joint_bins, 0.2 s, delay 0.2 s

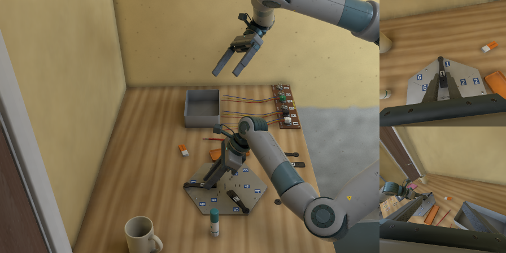R joints 116 -7 126 120 -70 -105 54, 610 -316 240, 61 62 -49, 48 -78 -40, 128. L joints 52 17 -61 99 -154 91 58, 701 35 28, 54 -4 -84, -8 -100 0, 23. Torso joints 694. Camera 738 1081 1008, 1 -81 -58, -100 2 -5

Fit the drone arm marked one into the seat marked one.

128 128 128 128 128 128 128 255 128 128 128 127 128 128 128 0 128
